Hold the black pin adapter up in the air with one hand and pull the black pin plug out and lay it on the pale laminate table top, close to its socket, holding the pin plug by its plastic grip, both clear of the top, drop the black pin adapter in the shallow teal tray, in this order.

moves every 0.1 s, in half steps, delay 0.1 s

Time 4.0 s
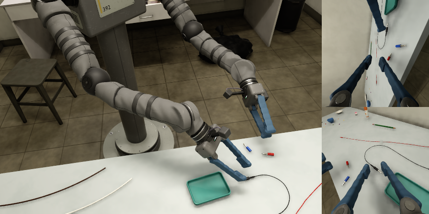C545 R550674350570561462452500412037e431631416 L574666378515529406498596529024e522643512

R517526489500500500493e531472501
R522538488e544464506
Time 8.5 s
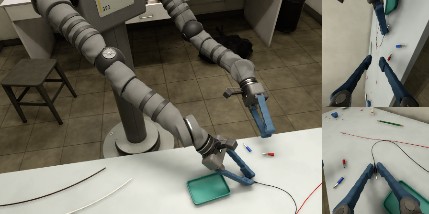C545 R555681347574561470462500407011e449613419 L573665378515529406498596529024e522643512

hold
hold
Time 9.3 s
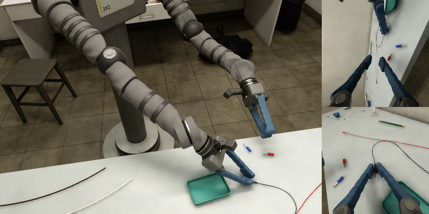C545 R555681347574560471464500407007e447614418 L573665378515529406498596529024e522643512

R500452508483486497500 L490498493
R495468513477478496500 L489498488
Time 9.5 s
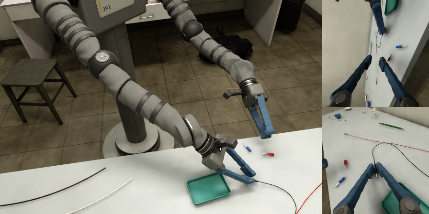C545 R555678347575559471465498406007e441612412 L573665377515529406498596529024e522643511

R492484515475474496500 L486498485500498503500
R494486514473474495500 L482498484
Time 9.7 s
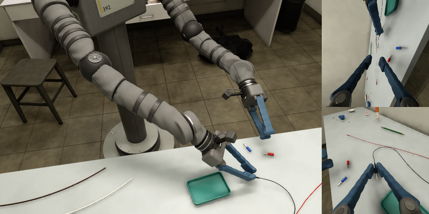C545 R555675348577557471470492405007e437611408 L572665376515529406498596529024e521643511

R495490515473474495500 L481500482
R495490515473474495500 L480500481501498501497
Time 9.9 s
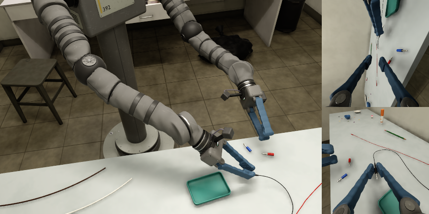C545 R554673349580554473477485404007e433611406 L571665375516529406497596529024e521643510

R494490514472472493500 L475498476
R494490514470472495500 L474498475503498503500
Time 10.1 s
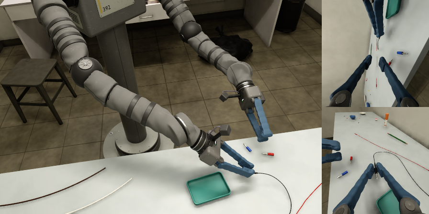C545 R554673350582551474483478404007e431613405 L569665374516529406496596529024e520643509

R492488512470474495500 L474498475
R494488511472474496500 L474498475501498504500
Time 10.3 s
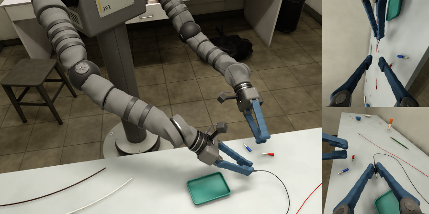C545 R553672351585548477491471405007e428616405 L567665372516530406496595530021e518642507

R494490514473474495500 L475498476
R495488513473474495500 L477500478500498503500
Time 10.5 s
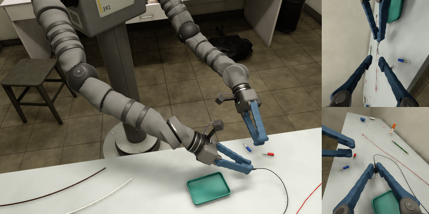C545 R553671352587545479497463407007e426618405 L565665369516530406495595530021e517641505

R494490514470474495500 L478500479
R494488514470474495500 L480498481500498503500
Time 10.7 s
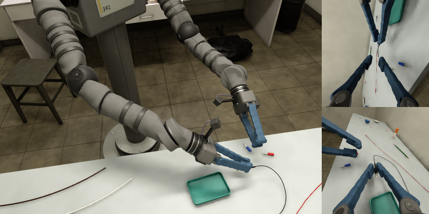C545 R552670353589542483503456410007e425621405 L563665368516531406494595530021e516641504

R494490514470474495500 L482498484
R494490514473474495500 L484498485
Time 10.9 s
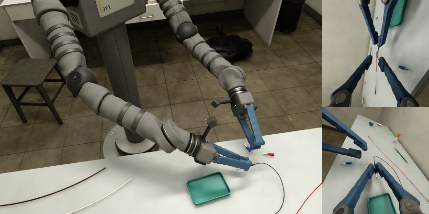C545 R552669354591540486509449415007e424623406 L561665366517531406493595530021e515640503

R494490514472474496500 L486500488
R495490515473474495500 L490500490
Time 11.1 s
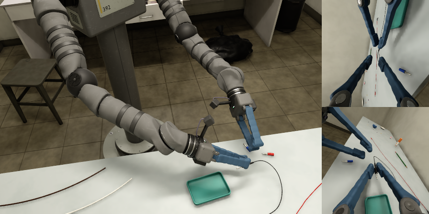C545 R551668355592538489515442420007e423624407 L560664365517531406492595530021e514640501

R495492513477478496500 L493500493
R497494508483482497500 L495500494501500501500
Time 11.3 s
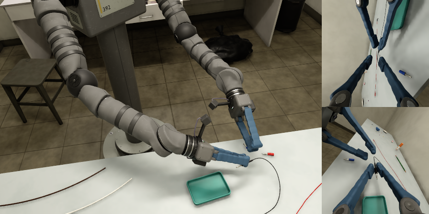C545 R551667356593536493520436426007e423625407 L559664364517531406492595530021e513639501

hold
R500496503493494498500
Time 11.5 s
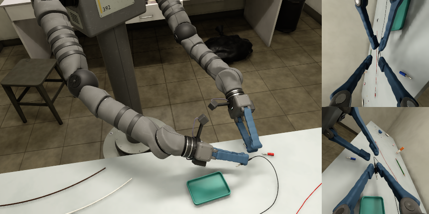C545 R550667357594535497523432431007e424625407 L558664363517531406492595530021e513639500

R499500501497498500500
hold
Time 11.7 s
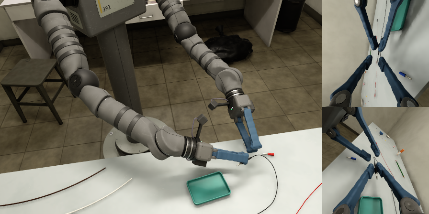C545 R551667357594534498524430433007e424625408 L558664363517531407492595530021e513639500

hold
R500500500
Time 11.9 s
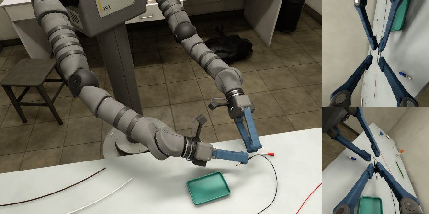C545 R550667357594534498524430433007e424625407 L558664363517531407492595530021e513639500

L499502496500500500497
L499508487
L498516480500500500495
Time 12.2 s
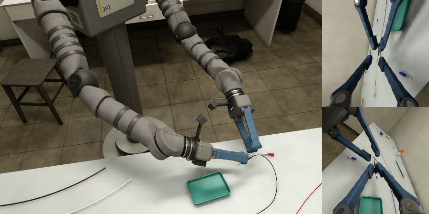C545 R550667358594534498524430433007e424625407 L558665363517531407492595530021e513639500

L495520472
L495520472
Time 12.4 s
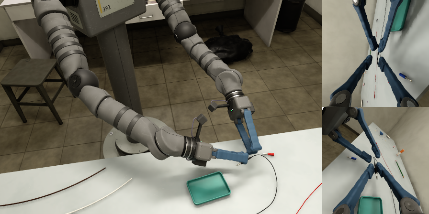C545 R550667357594534498524430433007e424625407 L558666361517531407492595530021e513637498

L492514474500498500500
L492510483
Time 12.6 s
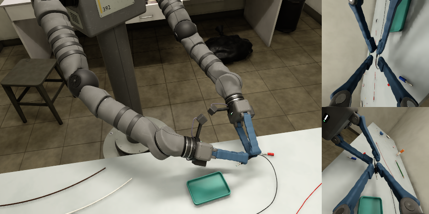C545 R550667357594534498524430433007e424625407 L558667359517531406492595530016e513633495

L493504490
hold
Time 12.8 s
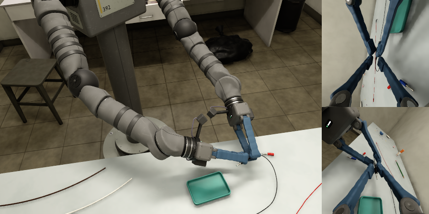C545 R550667357594534498524430433007e424625407 L557668357517531406492595530016e513631493

hold
L500500500500500500484
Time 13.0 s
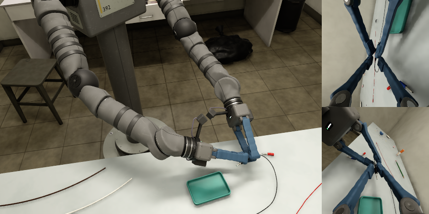C545 R550667357594534498524430433007e424625407 L556668357517531407491595530016e512630492

hold
hold
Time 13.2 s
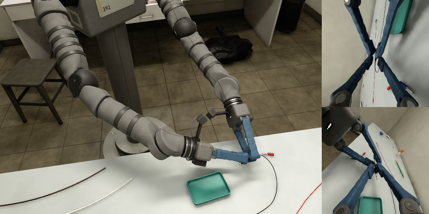C545 R550667357594534498524430433007e424625407 L556668357517531407491595530016e512630492

hold
hold
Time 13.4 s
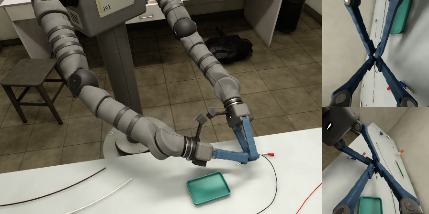C545 R550667358594534498524430433007e424625407 L556668357517531407491595530003e512630492

hold
hold
hold
R500500500500500500506
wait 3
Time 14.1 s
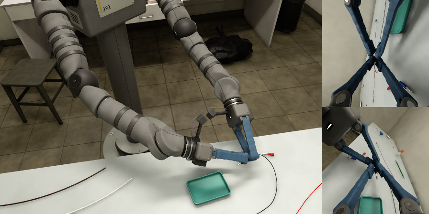C545 R550667358594534498524430433007e424625407 L556668357517531407491595530003e512630492

hold
hold
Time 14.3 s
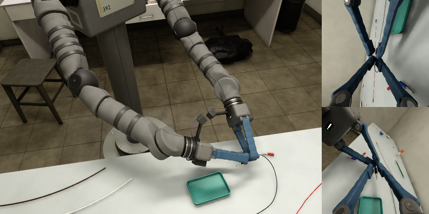C545 R550667358594534498524430433013e424625407 L556668357517531407491595530003e512630492

R500502497
R499504496
R499504496500500500487
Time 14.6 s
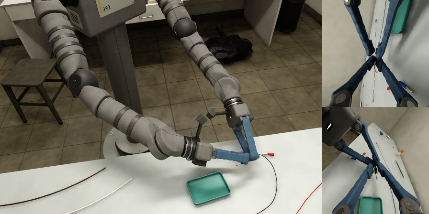C545 R550667357594534498524430433013e424625407 L556668357517531407491595530003e512630492

hold
hold
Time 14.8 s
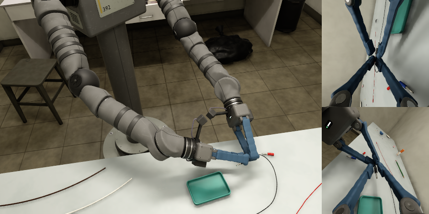C545 R550667357594534498524430433013e425625408 L557669357517531407491595530003e512630492

hold
hold
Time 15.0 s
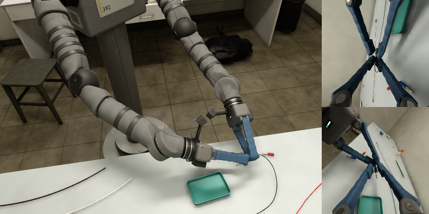C545 R550667357594534498524430433009e425625408 L556668357517531407491595530003e512630492

hold
L503500500
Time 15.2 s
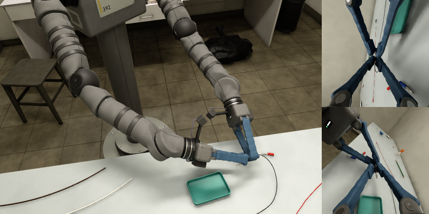C545 R550667357594534498524430433008e425625408 L556668357517531407491595530003e512630492

L508498503
L514498506
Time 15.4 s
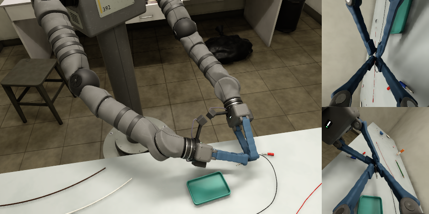C545 R550667357594534498524430433008e425625408 L556668357517531407491595530003e512630492

L521498511
R497502497 L529498514
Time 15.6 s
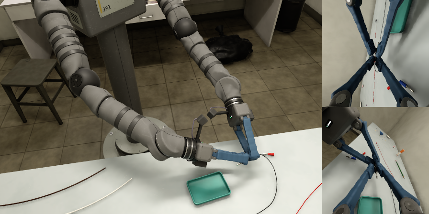C545 R551667357594534498524430433008e425625408 L557668357517531406491595530003e513630493

L536498516
L533498515
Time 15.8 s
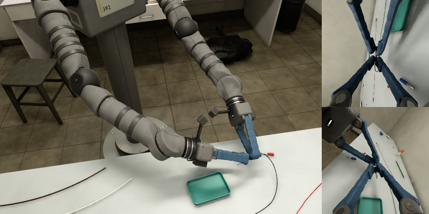C545 R551667357594534498524430433008e425625408 L559668358517531407491595530003e514630493

hold
L507500505
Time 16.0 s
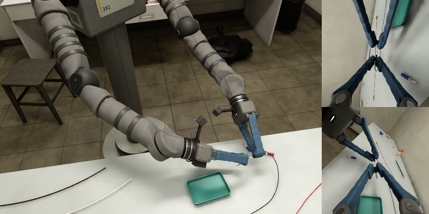C545 R550667357594534498524430433008e425625408 L562668359517531407491595530003e515630494

hold
hold
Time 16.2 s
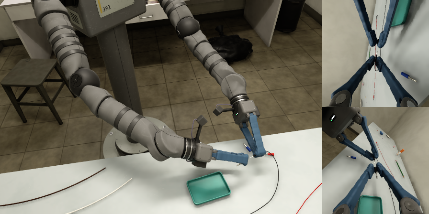C545 R550667357594534498524430433008e425625408 L562668360517531407491595530003e516630494

hold
R493500495504502502500 L497502500501500499500
R485502492510504505500 L493506498506502497500
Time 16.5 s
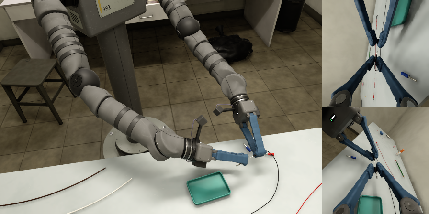C545 R550667357594534498524430433008e425625408 L563668360517531407491595530003e516630494

R472502485521508508500 L483510497512504492500
R464504482528512512500 L473512495516504488500
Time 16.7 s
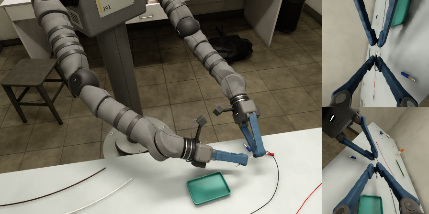C545 R549667356594535498524431432008e424625407 L562668360517532407492595531003e516630494

R457504477533514513500 L468514495519504485500
R453504476535514514500 L466518496522504485500
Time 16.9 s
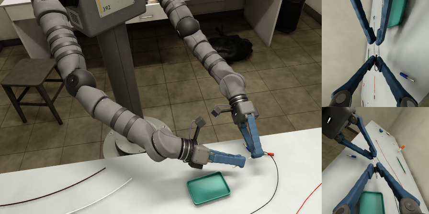C545 R547668355593538498524437426008e422624405 L560669359517535408495594535003e515630494

R451504477538514514500 L466518496523506484500
R453502478538514514500 L465518494523506484500
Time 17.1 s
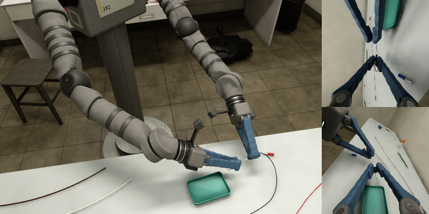C545 R543668353591541498523445419008e418622403 L558670359518540410500592540003e514631494

R451504477538514514500 L468518495523506484500e498484489
R453504476538514514500 L475522496519504485500e501480486
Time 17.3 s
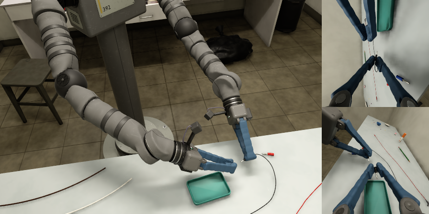C545 R539668351589545499521455413008e416620401 L555672359518545412505589546003e513630493

R453504476536512516500 L486526499517504487500
R454504477535512514500 L493528501515504489500
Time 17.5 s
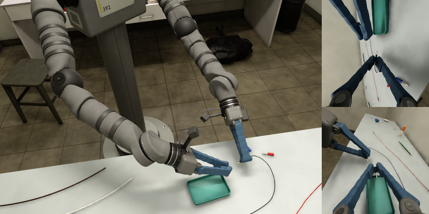C545 R535669349587549500519466408008e414618400 L552674358519549415509585551003e513629492

R461502479528510512500 L496526501512504492500
R471502486522508509500 L499522501509502495510
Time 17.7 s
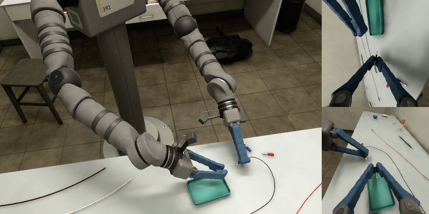C545 R531669347585552502517476404008e414616398 L551676358520552417513583555003e513627491

R483502491514506506500 L500514500506502497509
hold
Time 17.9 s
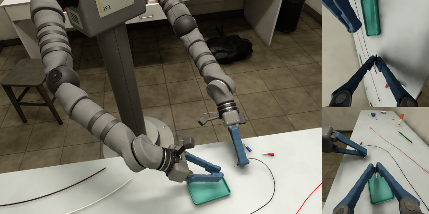C545 R529669346584554504515483403008e413615398 L551678358520554418515581557003e513625489

L500502500501500499500
hold
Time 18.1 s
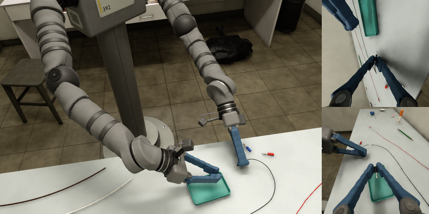C545 R528669345583555504514487402008e414614398 L551679358520555419515580558006e512624488

hold
L500500503500500500503
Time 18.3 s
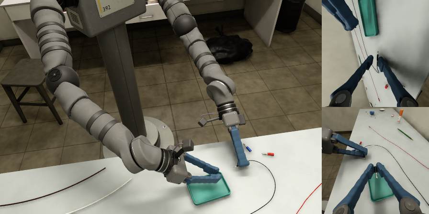C545 R528669345583555504514487402008e414614397 L551679358520555419516580558015e512624488

L498496513e523524528
L495496527e539540548
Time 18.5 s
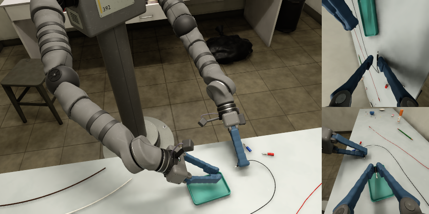C545 R528669345583555504514487402008e414614397 L551679358520555419516580558015e512624489

L492498527
L492500518
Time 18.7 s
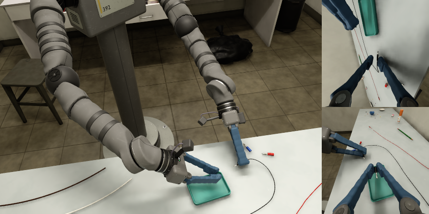C545 R528669345583555504514487402008e414614397 L551678360521555419516580558015e515627492

hold
hold
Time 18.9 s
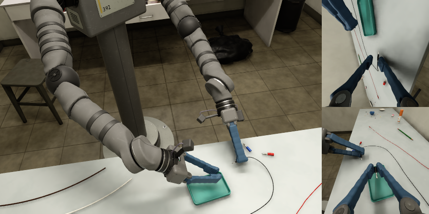C545 R528669345583555504514487402008e414614397 L550678362521555419516580558018e517630495

hold
hold
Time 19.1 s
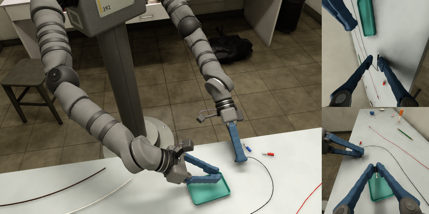C545 R528669345583555504514487402008e414614397 L550678362520555419516580558018e517630495

hold
hold
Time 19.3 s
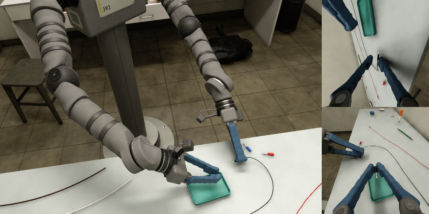C545 R528669345583555504514487402008e414614398 L550678362520555419516580558018e517630495

hold
hold
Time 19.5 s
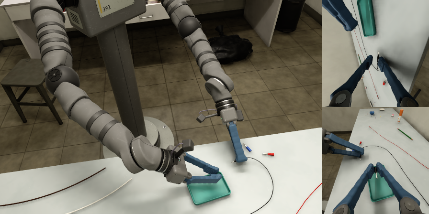C545 R528669345583555504514487402008e414614397 L550678362520555419516580558018e517630495

hold
hold
